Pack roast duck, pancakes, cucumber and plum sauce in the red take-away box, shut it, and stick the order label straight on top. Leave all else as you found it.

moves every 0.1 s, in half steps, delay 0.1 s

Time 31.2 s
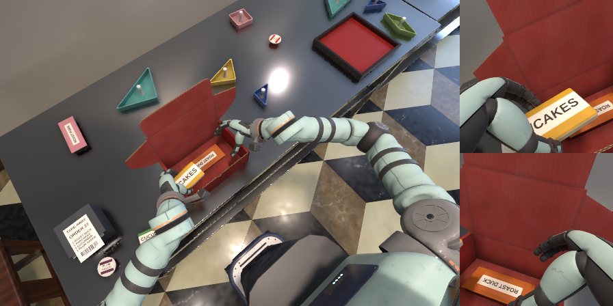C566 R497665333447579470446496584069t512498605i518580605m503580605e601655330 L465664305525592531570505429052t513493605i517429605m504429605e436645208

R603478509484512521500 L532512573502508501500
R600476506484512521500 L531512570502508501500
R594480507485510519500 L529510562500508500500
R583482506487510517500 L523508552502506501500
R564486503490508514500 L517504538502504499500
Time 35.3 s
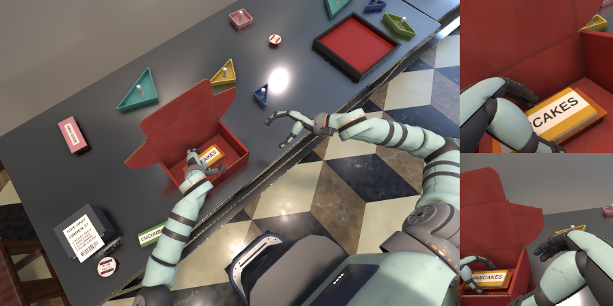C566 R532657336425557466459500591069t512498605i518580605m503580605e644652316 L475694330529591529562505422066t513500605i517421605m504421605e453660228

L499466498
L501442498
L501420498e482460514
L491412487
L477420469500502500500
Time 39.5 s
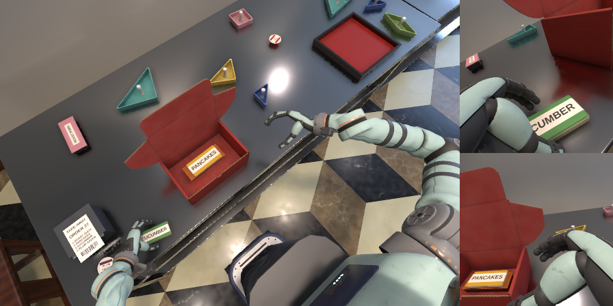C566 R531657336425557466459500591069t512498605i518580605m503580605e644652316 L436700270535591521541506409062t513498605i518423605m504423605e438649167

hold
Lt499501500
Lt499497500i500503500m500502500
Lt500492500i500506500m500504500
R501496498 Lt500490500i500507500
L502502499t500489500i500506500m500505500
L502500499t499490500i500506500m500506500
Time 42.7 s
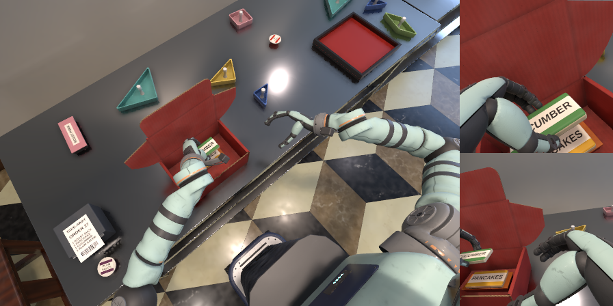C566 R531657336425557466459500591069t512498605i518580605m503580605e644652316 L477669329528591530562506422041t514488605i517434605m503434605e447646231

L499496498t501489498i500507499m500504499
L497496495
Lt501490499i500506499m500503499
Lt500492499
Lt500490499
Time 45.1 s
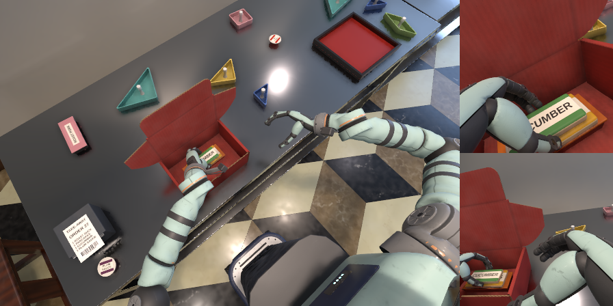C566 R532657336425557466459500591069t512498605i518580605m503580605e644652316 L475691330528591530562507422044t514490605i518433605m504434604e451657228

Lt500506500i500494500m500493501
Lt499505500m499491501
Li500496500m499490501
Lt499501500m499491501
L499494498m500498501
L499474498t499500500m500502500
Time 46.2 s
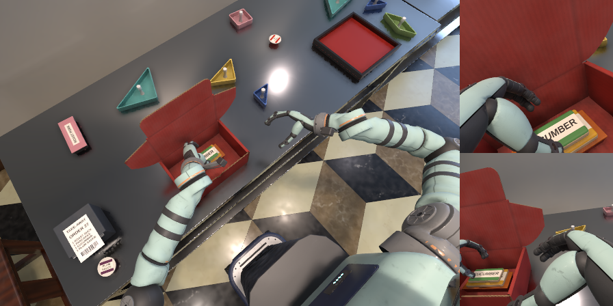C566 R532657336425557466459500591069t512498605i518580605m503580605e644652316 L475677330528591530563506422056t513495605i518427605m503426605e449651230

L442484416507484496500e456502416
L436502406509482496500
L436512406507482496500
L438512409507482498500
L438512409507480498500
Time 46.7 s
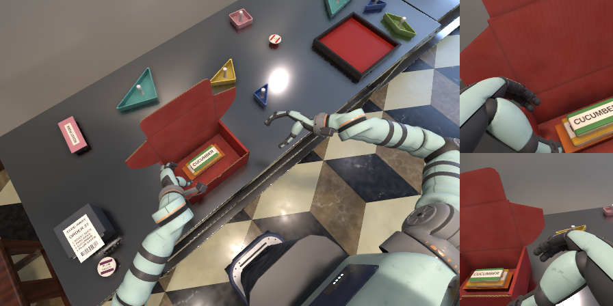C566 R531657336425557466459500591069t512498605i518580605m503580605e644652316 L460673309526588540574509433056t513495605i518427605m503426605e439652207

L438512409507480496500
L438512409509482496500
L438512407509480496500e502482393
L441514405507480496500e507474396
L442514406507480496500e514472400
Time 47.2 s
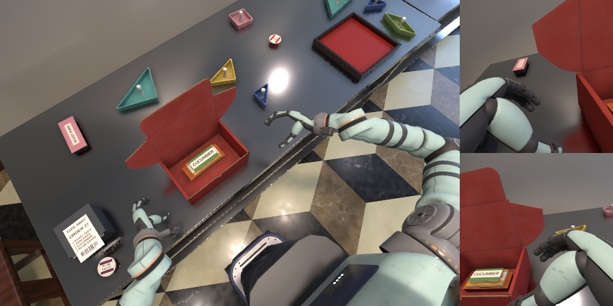C566 R531657336425557466459500591069t512498605i518580605m503580605e644652316 L442677284520583552585511449056t513495605i518427605m503426605e437651177

L444514408509478496500e522470404
L446514409509476496500
L448514407509476496500
L449514405511474497500
L449514404511474497500
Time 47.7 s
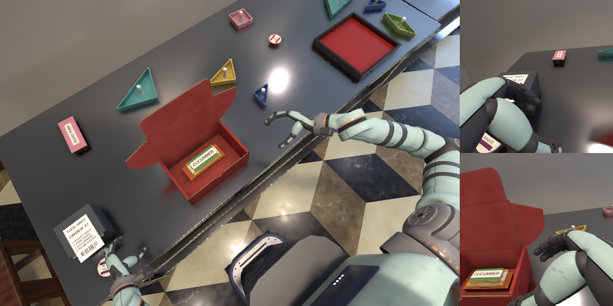C566 R531657336425557466459500591069t512498605i518580605m503580605e644651316 L426681259512578562594511469056t513495605i518427605m503426605e443642151

L449516405511474497500e542478435
L453516413509476496500
L459514423509478496500
L467508439507482498500
L477506456504486499500
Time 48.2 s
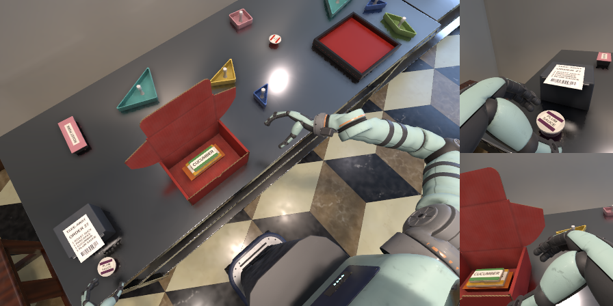C566 R531657336425557466459500591069t512498605i518580605m503580605e644652316 L413685235500571571599509491056t513495605i518427605m503426605e454637133

L489502478
hold
hold
hold
hold
hold
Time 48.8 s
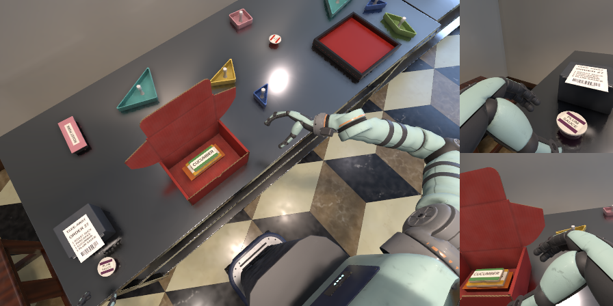C566 R531657336425557466459500591069t512498605i518580605m503580605e644652316 L409686229496569572600509498056t513495605i518427605m503426605e458638130

hold
L504496501
hold
L502498501
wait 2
L495504517t500506500i500494500m500494500
L489512534t500507500i500492500m500493500
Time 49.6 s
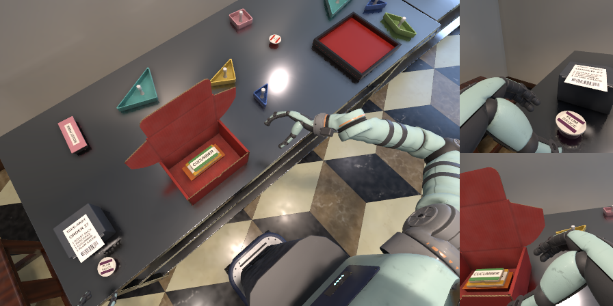C566 R531657336425557466459500591069t512498605i518580605m503580605e644652316 L409686230496569572600509498056t513495605i518427605m503426605e458638131

L484518545
L482520551e473538545
L485522548e478536544
L490526539t500501500e488538536
L495528526e497536528
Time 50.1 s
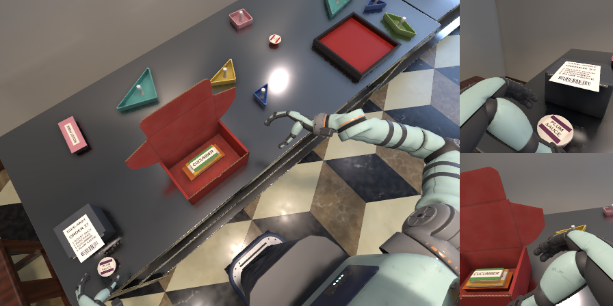C566 R531657336425557466459500591069t512498605i518580605m503580605e644652316 L405692242496569572600509498070t513502605i518419605m503419605e452648141

L498528514
L500526508
L501522504
L503512503
hold
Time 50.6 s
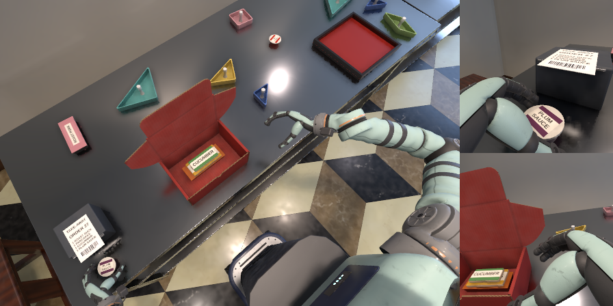C566 R531657336425557466459500591069t512498605i518580605m503580605e644652316 L404700247496569572600509497071t513503605i518419605m503419605e452656146

hold
hold
Rt500504500i500493500m500494500 Lt499496500i500505500m500505500
Rt500510500i500488500m500489500
Rt500511500i500487500m500488500 Li500505500m500505500
Rt500510500i500487500m500488500 Lt499496500i500505500m500505500
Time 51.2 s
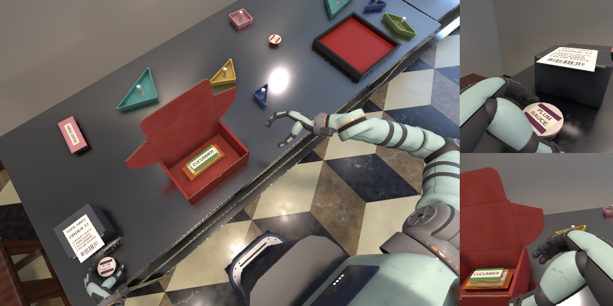C566 R531657336425557466459500591056t512504605i518571605m503573605e644652316 L404701247496569572600509497064t513500605i518423605m503423605e452657146

Rt500510500i500488500m500488500 Li500505500m500505500
Rt500510500i500495500m500490500 L501498498t500496500i500505500m500505500
Rt500510500i500496500m500495500 Lt500496500i500505500m500505500
Rt500500499i500498500 Li500505500m500505500
Rt501504499i500494499m500497499 Lt500496500i500505500m500505500
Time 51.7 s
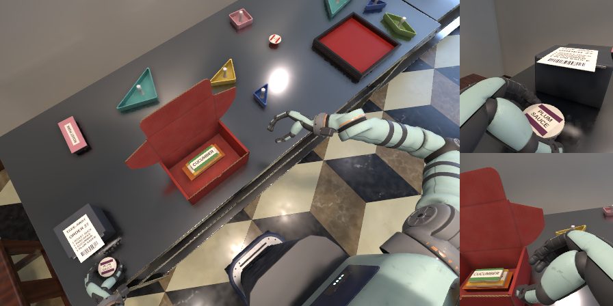C566 R531657336425557466459500591028t512518605i518559605m503559605e644652316 L404701247496569572600509498053t513495605i518430605m504428605e453657146

Rt500500499i499500500m500499500 Lt500496500i500505500m500505500
Rt500505500i500499500m500499500 Li500505500m499505500
Rt500501500i500502500 Lt500501500i500499500m499505500
Ri500499500m500499500 Lt500502500i500499500m499505500
Rt500505499i500496499m500498499 Lm500505500
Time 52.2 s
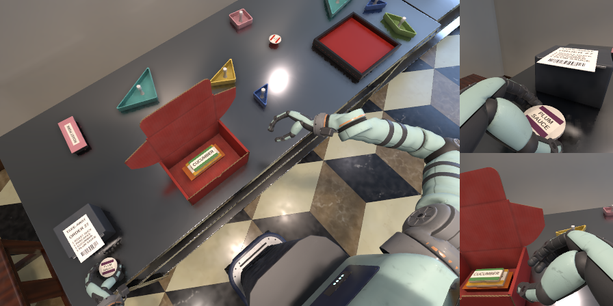C566 R531657336425557466459500591024t513520604i518557605m503558605e644652316 L404700247495569572600509498048t513494605i518433605m504433605e453657146

Rt500501500i500501500m500499500 Lm500505500
Rt500505500i500499500m500499500 Lm500505500
Rt500498501i500503501m500501501 Lm499505500
Lm499505500
Rm500501500 Lm499506500
Rt500499500
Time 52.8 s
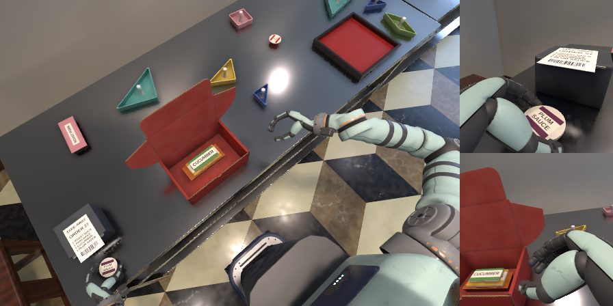C566 R531657336425557466459500591022t513522604i518557605m503557605e644652316 L404700247495569572600509498048t513495605i518432605m504437606e453657146

Lm500506500
Lt500497500i500502500m500502499
Lt500492500i500505500m500503499
Lt500488499i500507499m499504498
R501496502 L502498499
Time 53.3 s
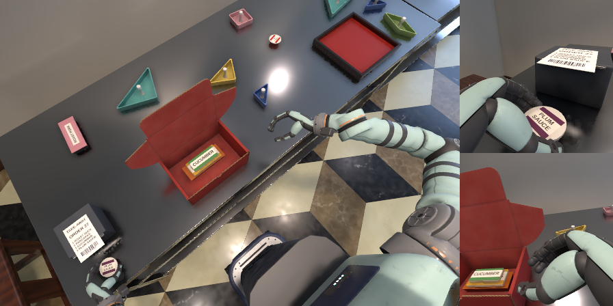C566 R531657336425557466459500591024t513521604i518558605m503557605e644652316 L404700247495569572600509498045t513494605i518434605m504439606e453657146

R500496508 L502494499t501489499i500508499m499507498
R498494514 L505486495t501489499i500508499m500508498
R497492520 L511472490
R498492524 L521452491500502500500m500506499
R497492528 L532434498500504500500t500490499i500506499m500505499e488452482
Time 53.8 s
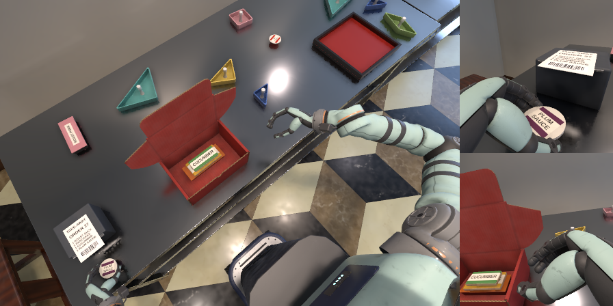C566 R531656339425557466459500591024t513521604i518558605m503557605e643651317 L405698246496570572600509498041t513492604i518436605m503441605e453655145

R496492532499500502500 L545428518500510500500t500491500i500505499m500504499e481452495
R495490536 L552434547500516500500t500490500m500505499e473468516
R492490539 L557444567500520500500t500488500i499506500e470488535
R487490542499502502500 L558454576502522501500i499506499e469498546
R485490541 L562464579502524499500e471508554
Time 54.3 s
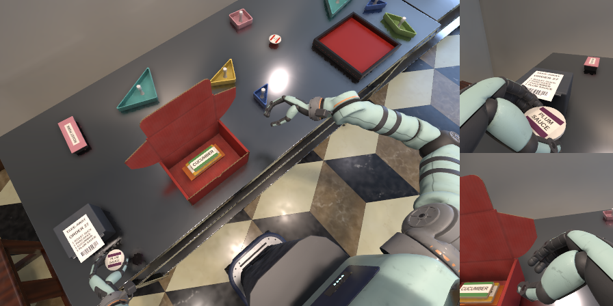C566 R529654349425556466459500591024t513521604i518558605m503557605e640649321 L418681255503570572599509487042t513493604i518436605m503441606e447646147

R483488539 L564470579501526498500i500507499
R481486538 L566474580500526500500
R480488536499500502500 L566476580500526500500
R476488535 L567478582500526500500
R474488534 L566478584500526500500
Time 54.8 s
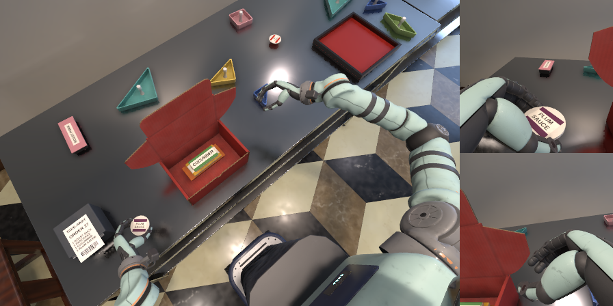C566 R523652360424555466459501591024t513521604i518558605m503557605e632648326 L435674277520570569593509465041t513492605i518436605m503441606e440651164

R473488532501502502500 L565478584502526499500e487510588
R469488529 L565476582502524499500
R470486527 L566476580500524500500
R471488523499500502500 L565478582500526500500
R474490518 L565482584500526500500
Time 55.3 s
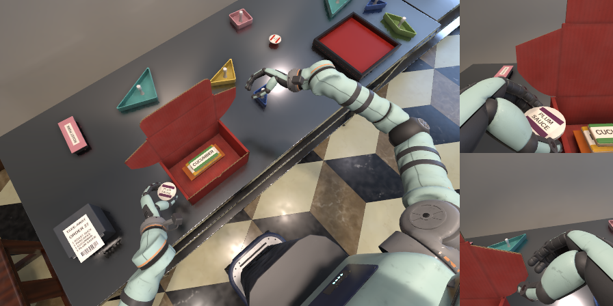C566 R515650370423554466459500591024t513521604i518558605m503557605e621648330 L454669300535570562582509444041t513492605i518436605m503441606e437654189

R477490515 L567488582502524501500
R480490513 L564496579502524499500
R483492510 L557506573501522498500e520492578
R486494507499502502500 L548510559500518500500
R488494505 L534510542502512501500
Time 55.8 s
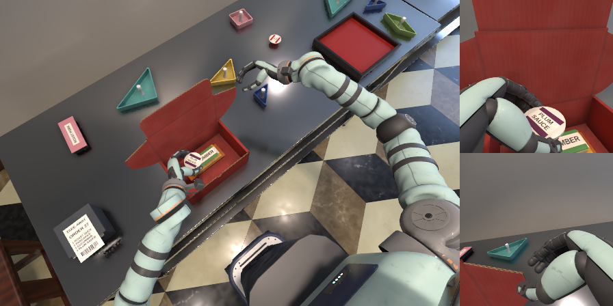C566 R508648375423553465459500591024t513521604i518558605m503557605e612648333 L473668324550570551566508425041t513492605i518436605m503441606e442653216

R491494502 L520506524502508499500
hold
L501498498500500500500t499492499i500505499
hold
hold
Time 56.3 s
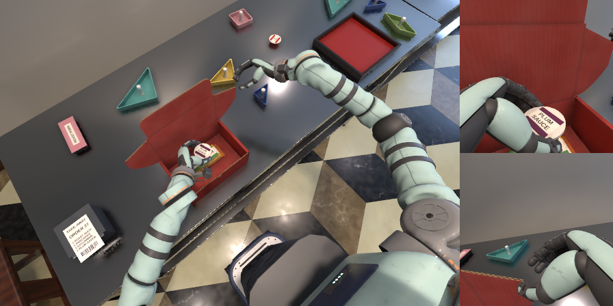C566 R506647376422553466460500592024t513521604i518558605m503557605e611647333 L477669329552569549562509422041t513492605i518436605m503441606e444654219

Lt500491500m501504499
hold
L499498496
hold
hold
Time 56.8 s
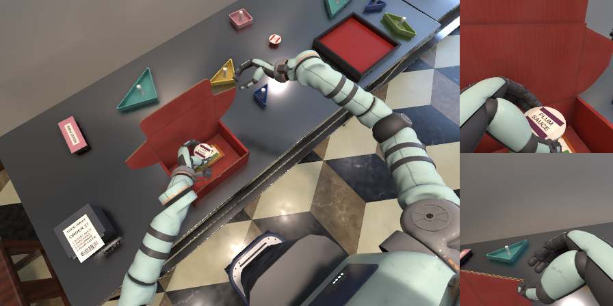C566 R506647376422553466460500592024t513521604i518558605m503557605e611648333 L476669329552569549562508422042t512493604i518436605m504441606e444654219

Lt501489499m500505498
Lt501488499i500506499
L501500498t502487499
L498510501t501491500i499504500m500504499
L492526506
L492542506
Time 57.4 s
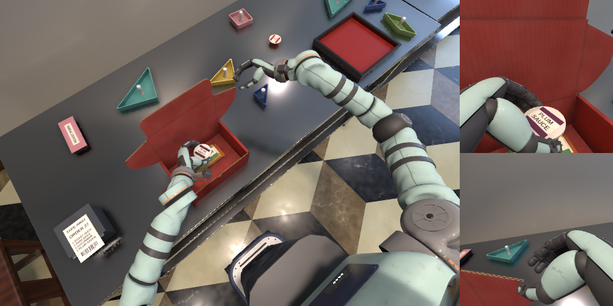C566 R506647376422553466460500592024t513521604i518558605m503557605e611648333 L476672329552569549562508422042t513493604i517436605m504441606e444654219

L495552503i500505499
L498550499
L499544498
L501534496
L501522496
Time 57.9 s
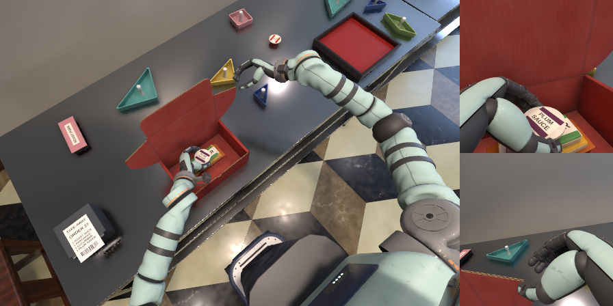C566 R506647376422553466460500592024t513521604i518558605m503557605e611648333 L475685330552569549562508422042t513493604i517436605m504441606e448660218

L499510498t500490499i500506499m500505498
Lt500488499
Li500506499
hold
hold
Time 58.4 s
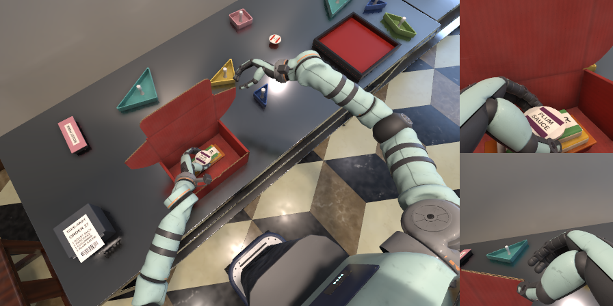C566 R506647376422553466460500592024t513521604i518558605m503557605e611648333 L475687330552569550562509422041t512492604i518436605m504441605e449662218

L501500496t501488499
hold
R499496498
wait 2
Lt500491500i500505500m500504500
Lt500497500i500502500m500501500
Lt500501500i500499500m500499500
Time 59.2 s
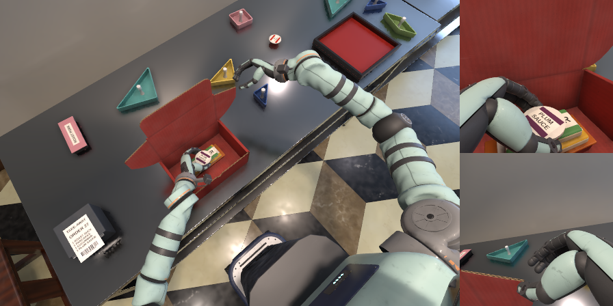C566 R506647376422553466460500592024t513521604i518558605m503557605e611647333 L475687330552569550562509422042t513492604i518436605m504441605e449662218

Lt500501500
Lt500501500i500498500m500498500
Lt500502500i500497500m500497500
Lt500505500i500493500m500491500
Lt500510500i500489500m499482501
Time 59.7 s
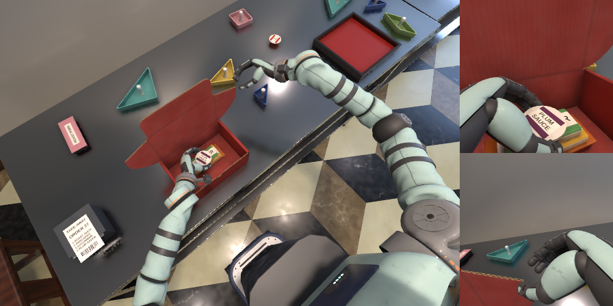C566 R506647376422553466460500592024t513521604i518558605m503557605e610648333 L475687330552569550562509422047t513496604i518433605m505439604e449662218

Lt500507500i500490500m498479500
Lt500502500m499486500
L501492498t500497500m500496500
L501476498m500502500
L499456496
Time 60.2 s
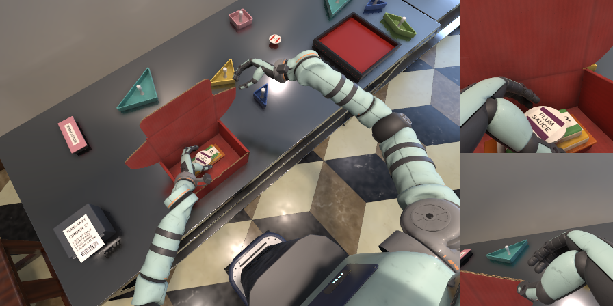C566 R506647376422553466460500592024t513521604i518558605m503557605e611647333 L475687330552569549562508422068t513501604i518422605m504419605e449662218

L497434495e480466505
L492420490501498498500e474456503
L468428471501496496500
L445442452503494495500
L432456438504492493500
